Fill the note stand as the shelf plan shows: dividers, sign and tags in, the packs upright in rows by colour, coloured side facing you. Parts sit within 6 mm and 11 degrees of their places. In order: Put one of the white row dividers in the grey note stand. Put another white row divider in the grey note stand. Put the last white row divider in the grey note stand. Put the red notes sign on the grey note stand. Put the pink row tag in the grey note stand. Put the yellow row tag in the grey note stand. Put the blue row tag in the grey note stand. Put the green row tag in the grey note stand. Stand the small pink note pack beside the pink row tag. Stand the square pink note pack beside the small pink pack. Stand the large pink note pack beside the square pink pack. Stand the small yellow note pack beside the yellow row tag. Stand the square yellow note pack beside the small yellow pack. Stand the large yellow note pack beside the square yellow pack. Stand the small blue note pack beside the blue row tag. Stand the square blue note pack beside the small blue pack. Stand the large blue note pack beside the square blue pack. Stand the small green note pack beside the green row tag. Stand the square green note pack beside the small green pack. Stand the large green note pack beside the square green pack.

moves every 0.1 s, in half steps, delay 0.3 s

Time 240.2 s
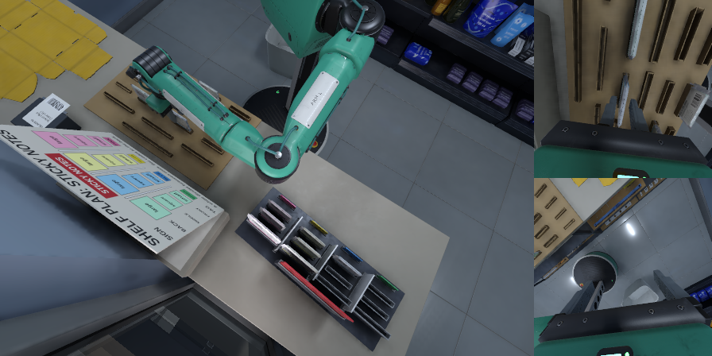C571 R413617497500600499449501586110e445603574 L440682358500600500557500582013e515635303

hold
hold
hold
L504498498
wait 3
L502484500
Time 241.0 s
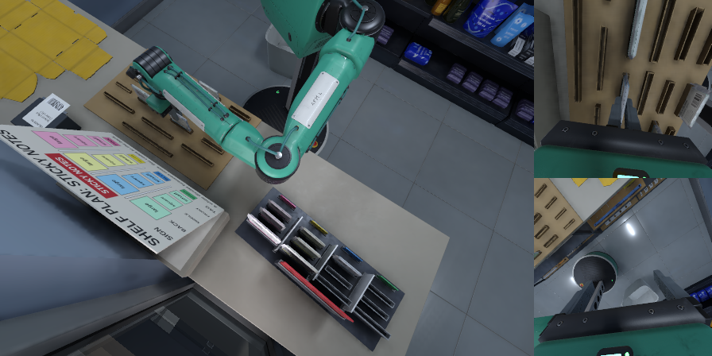C571 R413617497500600499449501586110e445603574 L440682358500600500557500582007e515635303

L504466498
L507450493
L517444485
L539450465
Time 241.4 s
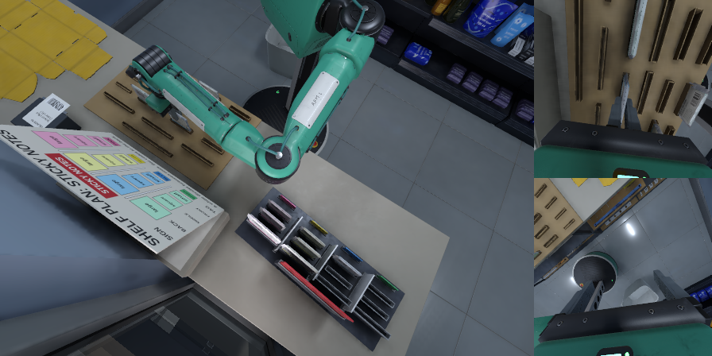C571 R413617497500600499449501586110e445603574 L440680358500600500557500582007e515635303

L562460443
L576468428
L580470423
L582472423e599484464
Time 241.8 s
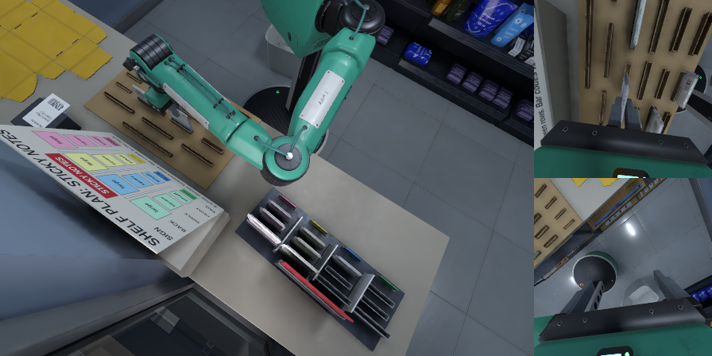C571 R413617497500600499449501586110e445603574 L446669353499600499557501582007e519630300

L582472423500502498500e600480470
L582472423e602484476
L582472421500502498500e603486482
L582472423e603484488
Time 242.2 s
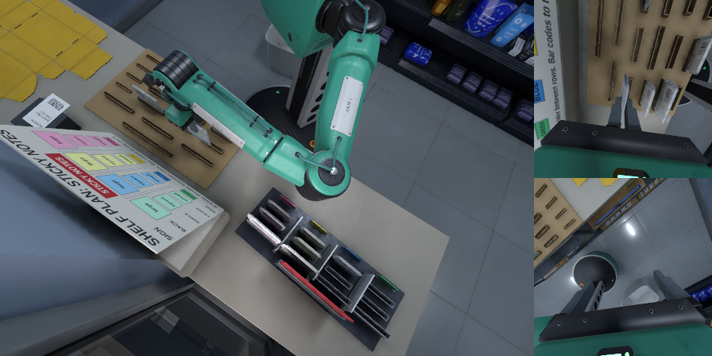C571 R413617497500600499449501586110e445603574 L462663337499600500557501582007e539627291

L582472421500504500500
L580470423
L582474421500504500500
L582478421
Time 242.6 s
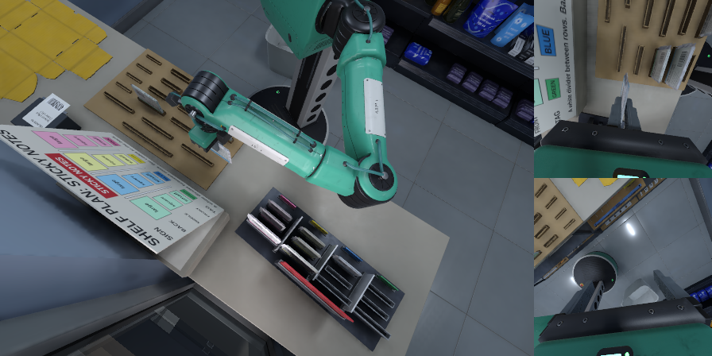C571 R413616497500600499449501586110e445604574 L479658320500600500558500581007e561624287

L584484421500504498500
L584490421498504498500
L582496423498504500500
L584498421500504500500
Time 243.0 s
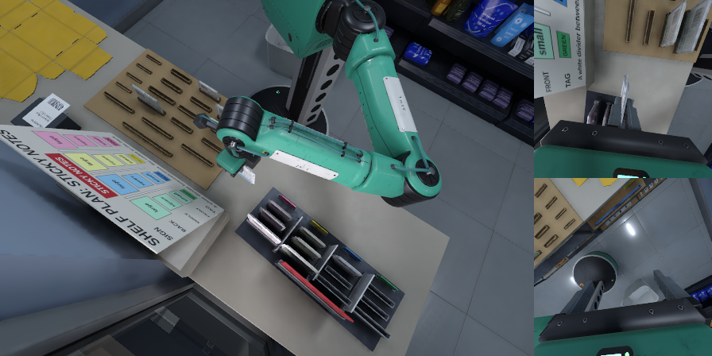C571 R413617497500600499449501586110e445603574 L496653303499600501560500580007e583621288

L584496421
L584498421498502500500
L582500423498502500500
L584498421
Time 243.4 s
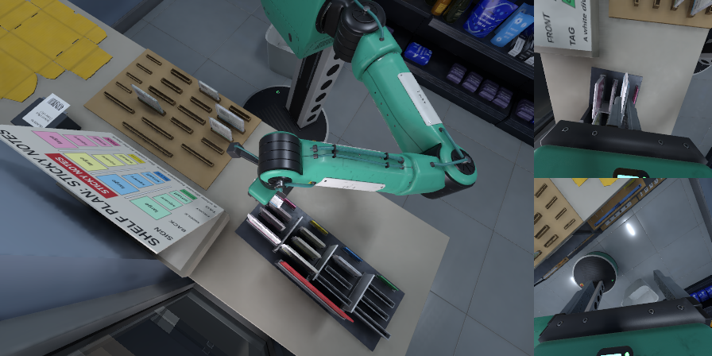C571 R413616497500600499449501586110e445603574 L513652286500600501563500578007e602620293

L582498421500502498500
L584498421
L582498423
L582496423498500500500
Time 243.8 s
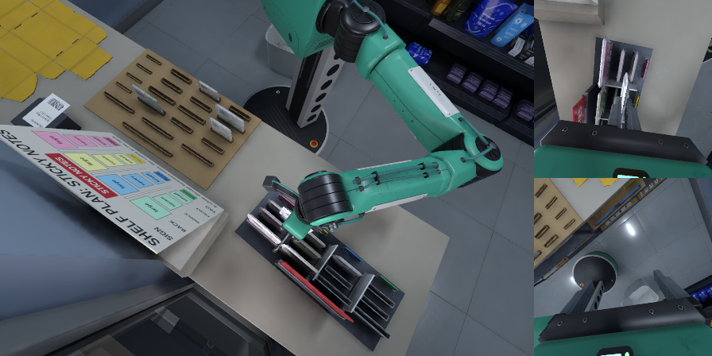C571 R413616496500600499449500586110e445603574 L531652269500600501564500577007e616617299

L582498423
L582500423e515502507
L575506430e508506505
L560518443
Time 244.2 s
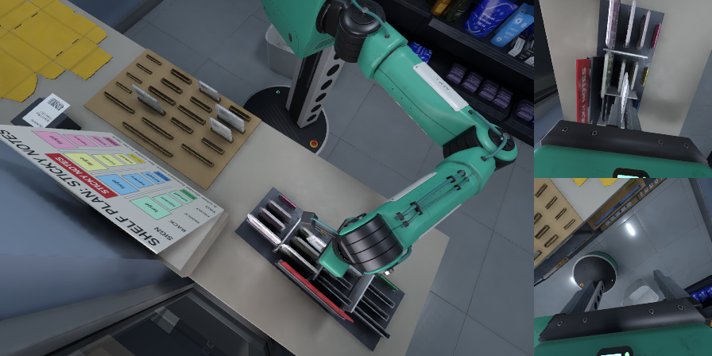C571 R413616496500600499449500586110e445603574 L548652252500600501565499576007e623616303

L545534458
L524556478
L509570493
L502566502
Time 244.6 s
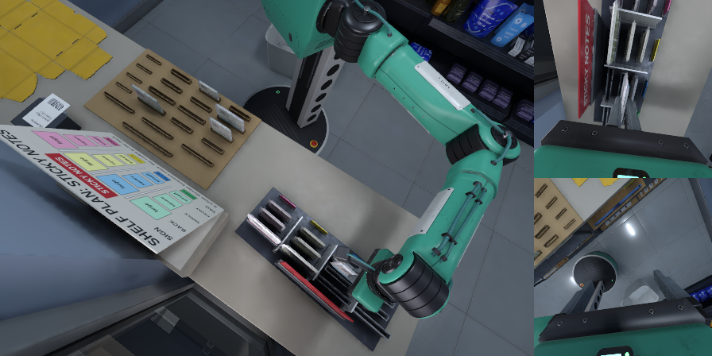C571 R413616496500600499449500586110e445603574 L562655238500600501564499576007e625616305

L502550504
L502524502
L500504502
hold
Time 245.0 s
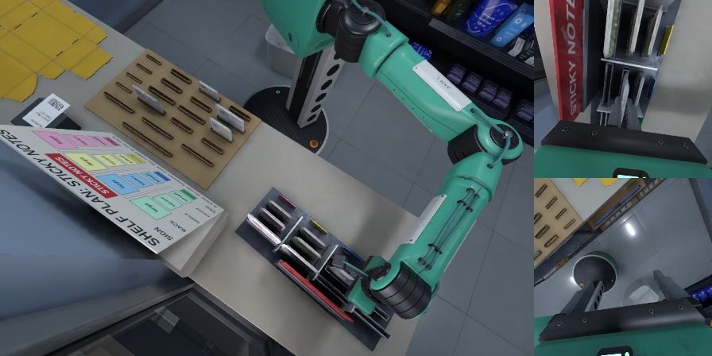C571 R413616496500600499449500586110e445603574 L564669236500600500564499576007e626615306

hold
hold
hold
L500498504
hold
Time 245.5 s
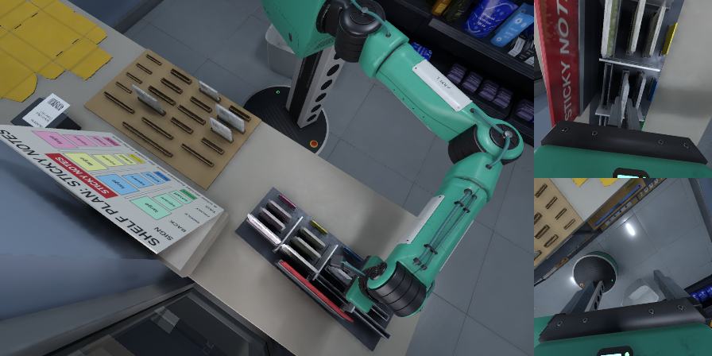C571 R413616496500600499449500586110e445603574 L564671236500600500564500576007e626615306

L500498504
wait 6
L500498502
L500502502
L500506502
L502510502
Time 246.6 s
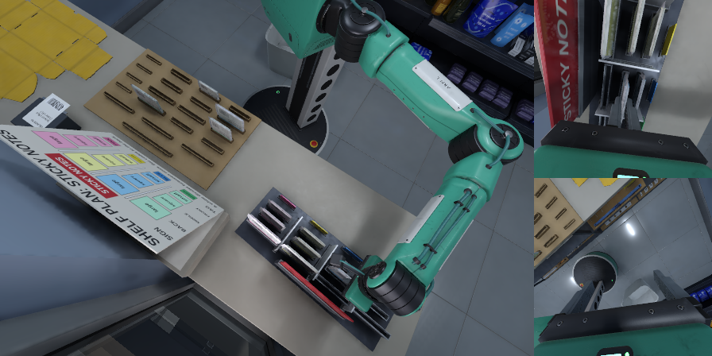C571 R413616496500600499449500586110e445603574 L564671236500600500564500576007e626615306

L502510502
L502508502
L500508502
L500510502
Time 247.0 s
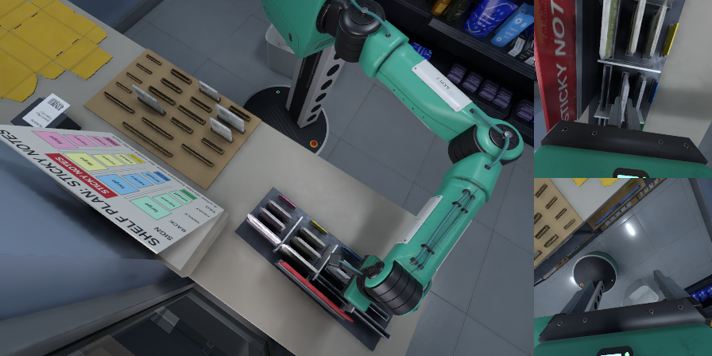C571 R413616496500600499449500586110e445603574 L564673236500600500564500576007e626615306

L500510502
L500508502
L500508502
L502510502
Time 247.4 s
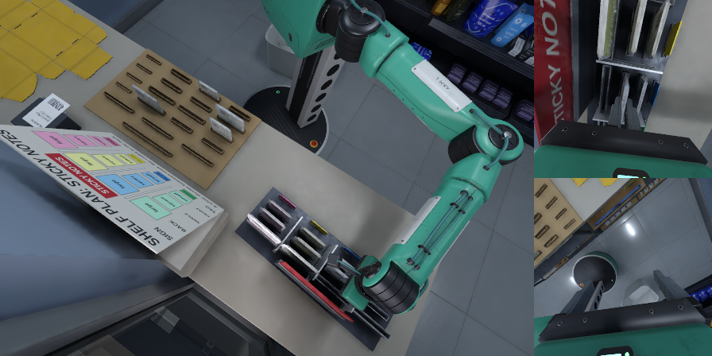C571 R413616496500600499449500586110e445603574 L564676236500600500564500576007e626615306

L502510502
L502506502
L500498502
hold
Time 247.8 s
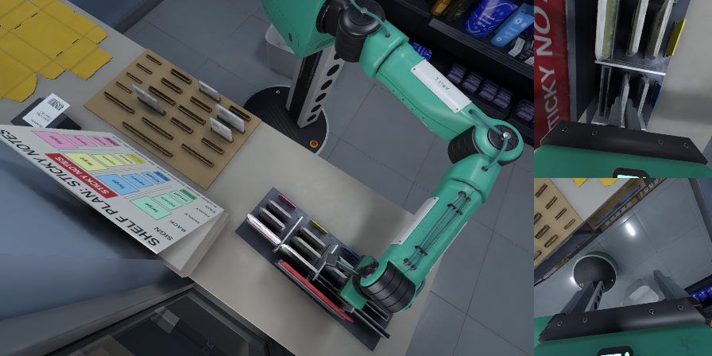C571 R413616496500600499449500586110e445603574 L564678236500600500564500576007e626615306

hold
hold
hold
hold
L502498502500500500514
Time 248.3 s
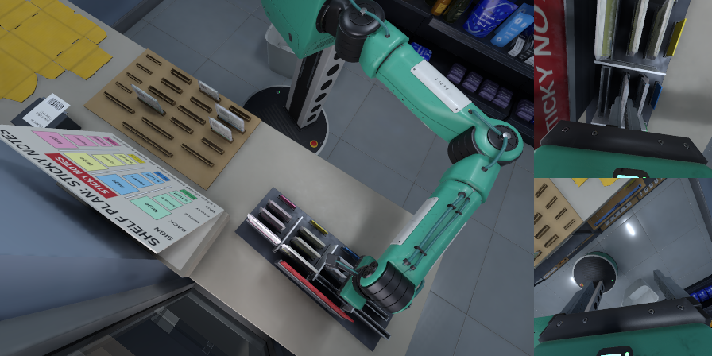C571 R413616496500600499449500586110e445603574 L564678236500600500564500576007e626615306

L502498502500500500509
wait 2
L500496502
L500484502
L500470502
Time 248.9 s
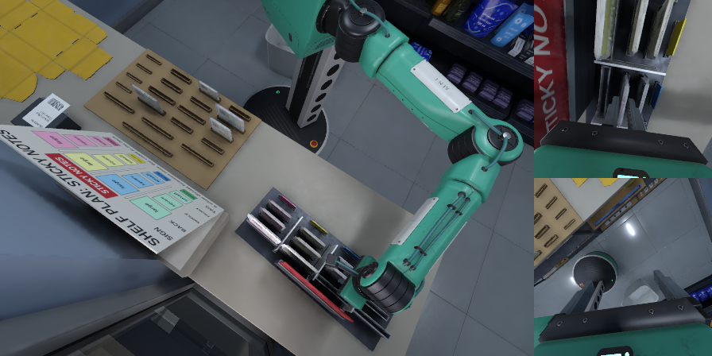C571 R413616496500600499449500586110e445603574 L564678236500600501564499576016e626615306

L495458512
L486452525
L468464551
L450480576500500500508
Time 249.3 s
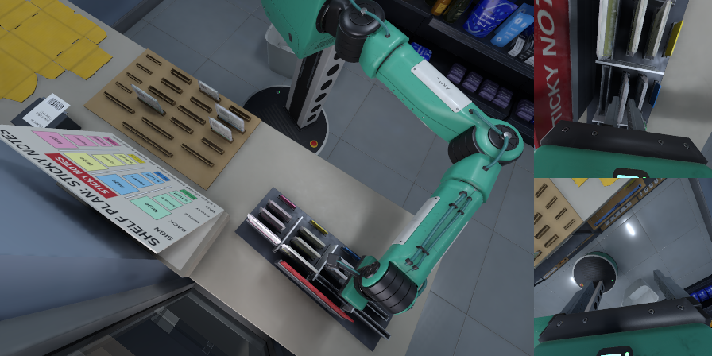C571 R413616496500600499449500586110e445603574 L564676236500600500564499576016e626615306

L439492593
L438496597
L438498599500498502500
L436500599
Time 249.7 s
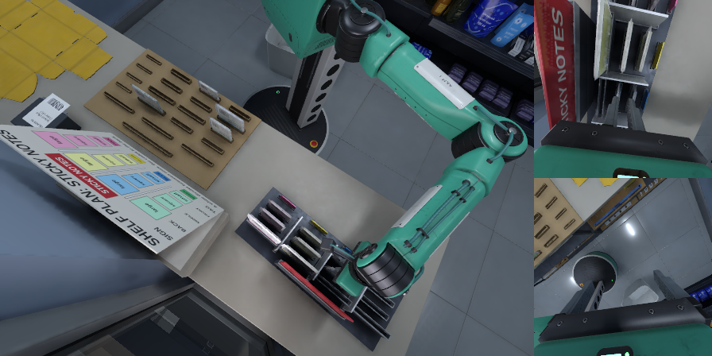C571 R413616496500600499449500586110e445603574 L558669246500600500564500576019e628614307

L438500597502496500500
L436500597502496500500
L436500597502496502500
L438500597502496502500
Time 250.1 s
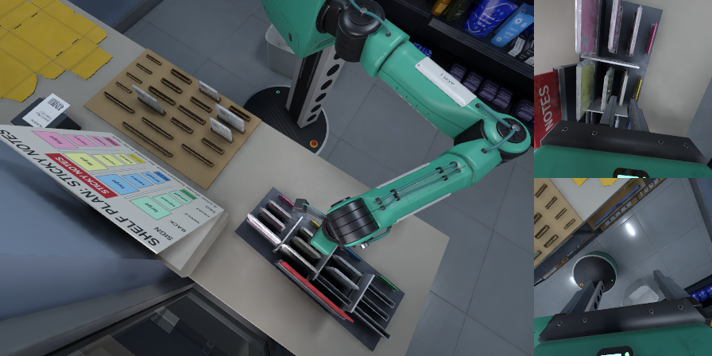C571 R413616496500600499449500586110e445603574 L544668266500600499564501577024e628614308

L438502597500496500500
L438504599500494500500
L438504597
L437502595502496500500
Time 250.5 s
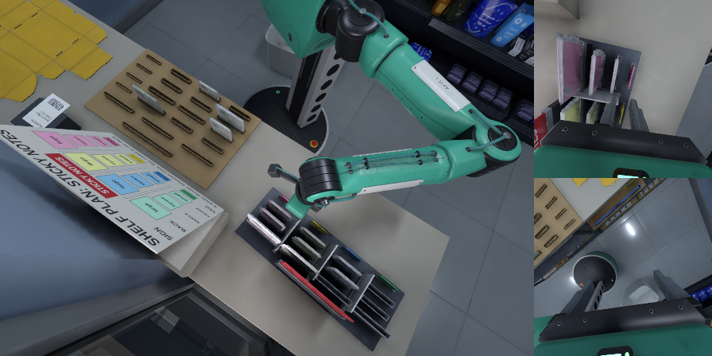C571 R413617496500600499449500586110e445603574 L531669287500600500561500579024e623615304

Re500500500 L438502597502496500500e415522461
L438502597502496502500e409516463
L437502595500496502500
L438504597
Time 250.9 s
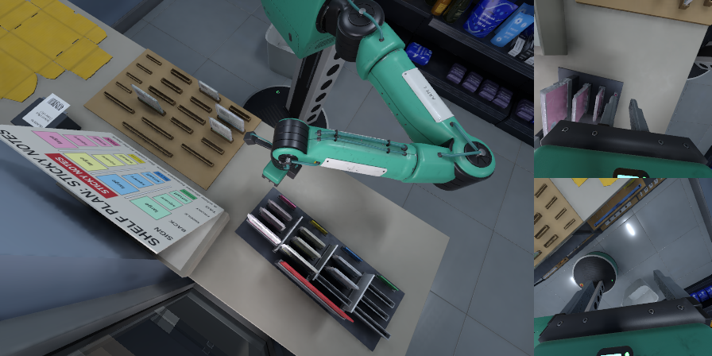C571 R413616496500600499449500586110e445603574 L518670307500600499558500581024e610620296

L438502597
L438502597502500500500
L440502597
L439504595
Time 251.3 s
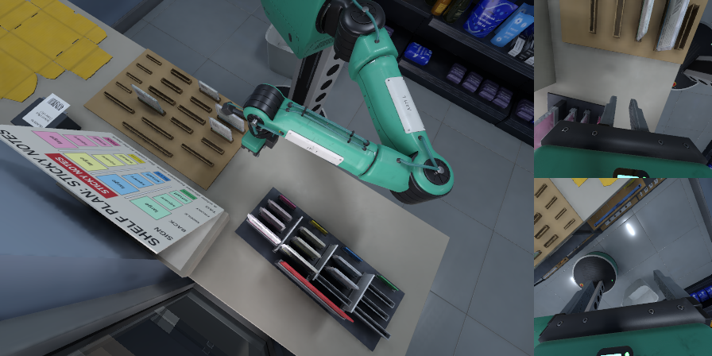C571 R413616497500600499449500586110e445603574 L504670328500600499556501583024e588624289

L443502589
L452502576
L466508557e419508519
L479516536e453504512
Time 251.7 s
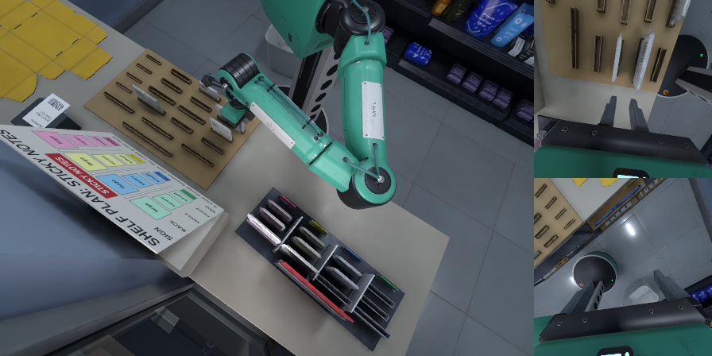C571 R413617497500600499449500586110e445603574 L491671348500600500556500583024e560629287

L491512517e480508506
L500506504e498506500
hold
hold
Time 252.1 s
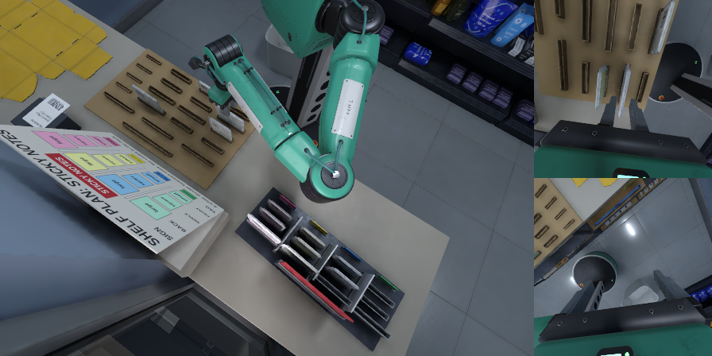C571 R413617497500600499449501586110e445603574 L482673361500600499556500583024e542631291

hold
hold
hold
L504498498
hold
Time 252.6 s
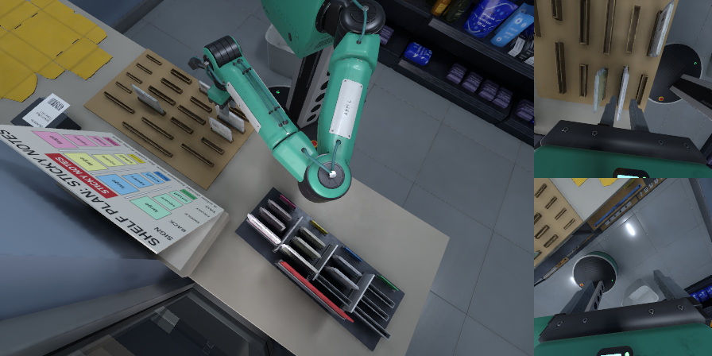C571 R413617497500600499449501586110e445603574 L482674362500600500556500583024e541632291

hold
L502500500
hold
L502504500
L502514500
L502522500
L502524500
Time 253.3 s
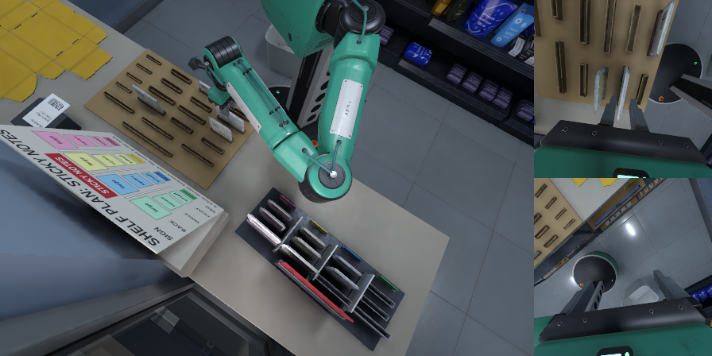C571 R413617497500600499449501586110e445603574 L482674361500600500556500583024e542632291

L504524500
L504520500
L502514500
L502508500
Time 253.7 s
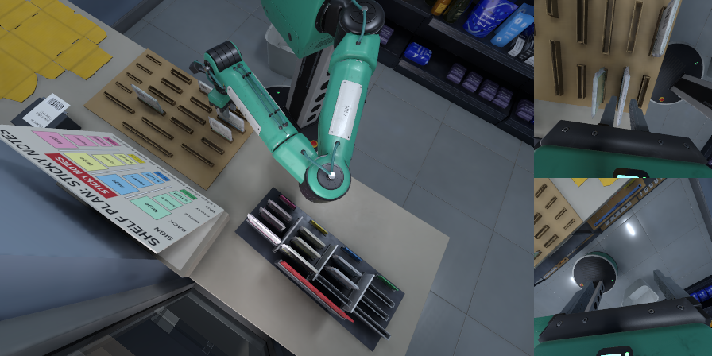C571 R413617497500600499449501586110e445603574 L482678361500600500556500583024e542634291

hold
hold
L502498500500500500476
hold
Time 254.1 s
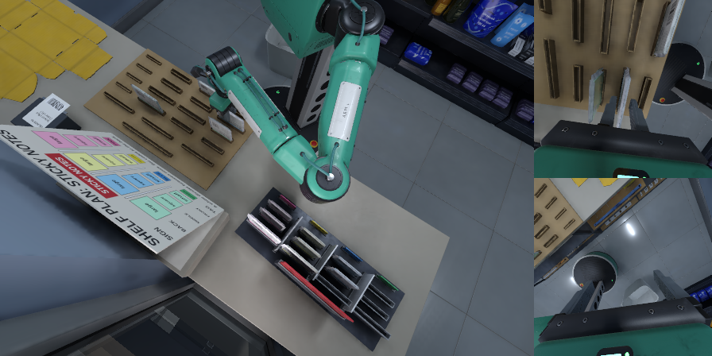C571 R413617497500600499449501586110e445603574 L482682362500600500556500583024e543636291

hold
hold
hold
hold
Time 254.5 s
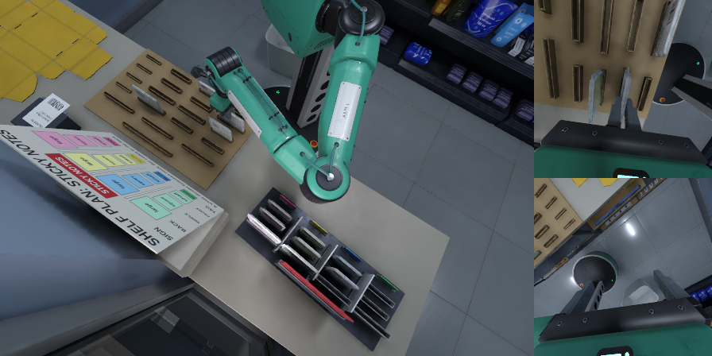C571 R413617497500600499449501586110e445603574 L482682361500600500556500583007e543636291

L502482500
L502464498
L506446496
L509430491
L516416475
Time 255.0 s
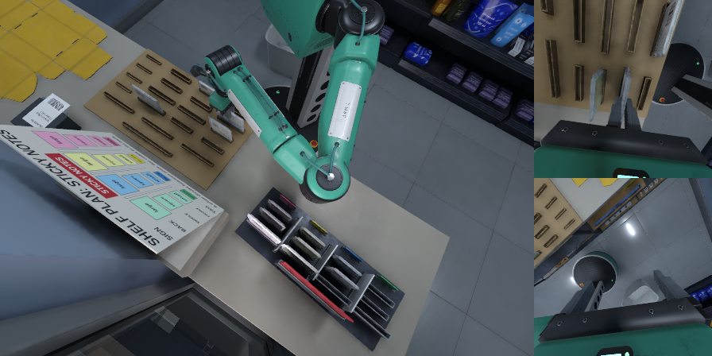C571 R413617497500600499449501586110e445603574 L482679361500600500556500583007e542635291

L525410458
L536422443
L541442435
L548466420
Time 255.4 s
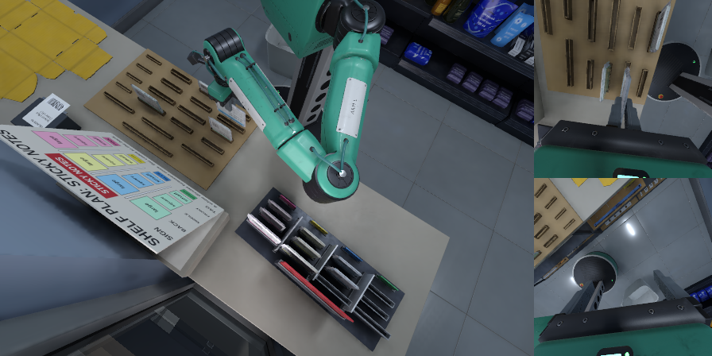C571 R413617497500600499449501586110e445603574 L484664358500600500556500583007e544628290

L553482409
L558488403500502500500
L558490403
L559490405498502500500
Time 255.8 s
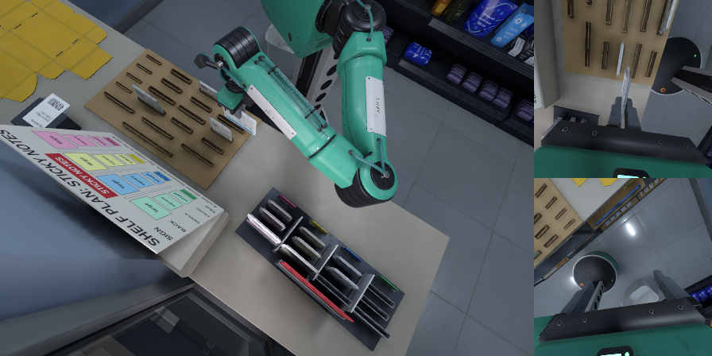C571 R413617497500600499449501586110e445603574 L493654343500600500556500583007e561622287

L557490405498504500500
L556488403498504500500
L558490403500504500500
L559490405500504500500
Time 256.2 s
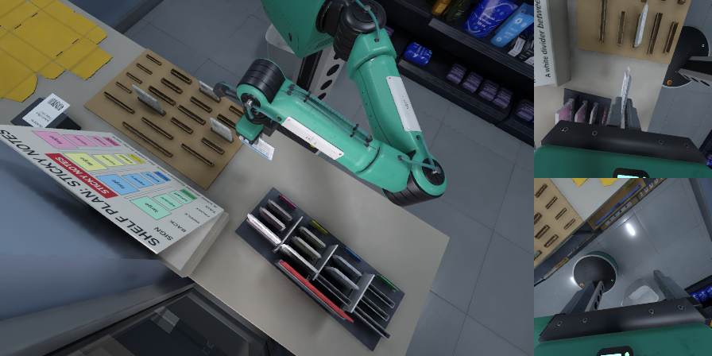C571 R413616497500600499449501586110e445603574 L505652322500600500558500582007e586621288

L557488405498504500500
L557488405498504500500
L557490405498504500500
L557490405498504500500
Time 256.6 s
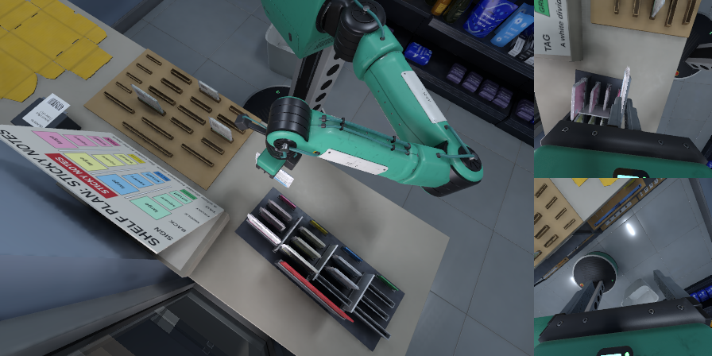C571 R413616496500600499449501586110e445603574 L516650301500600501560499580007e605619294

L557488405498504498500
L557488405
L557490405498502500500
L557490405498502500500
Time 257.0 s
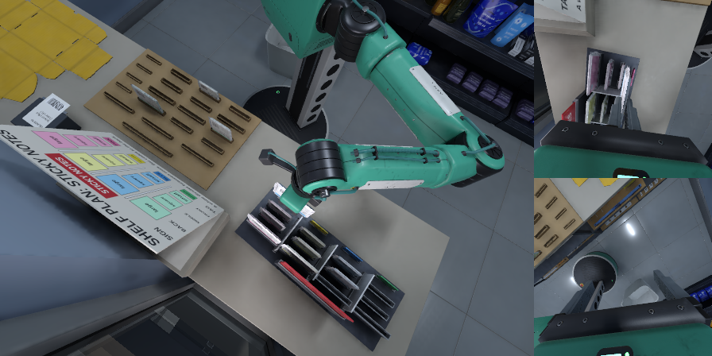C571 R413616496500600499449501586110e445603574 L528648281500600501563500578007e616617299

L557490405e502504500
L557492405e496506494
L555496405e489506493
L553498405
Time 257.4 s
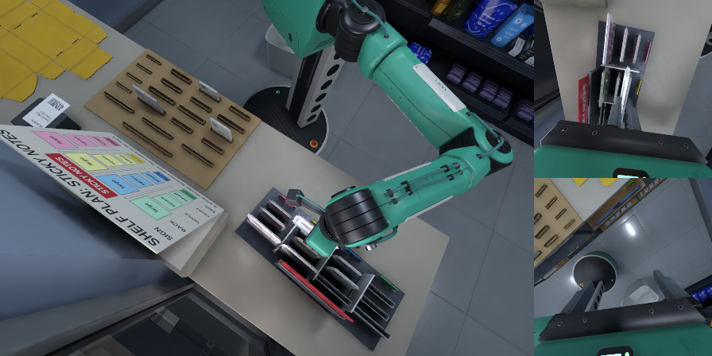C571 R413616496500600499449500586110e445603574 L540646260500600500564500577007e620616302

L551502410
L544512424
L533526441
L521546464
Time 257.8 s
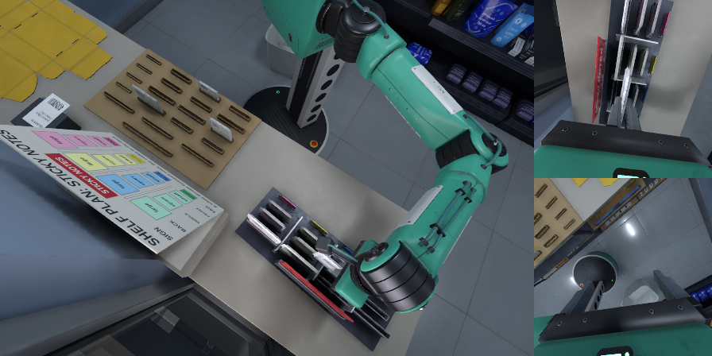C571 R413616496500600499449500586110e445603574 L551645240500600501564500577007e618617301

L511560483
L504558496
L500544502
L498524504
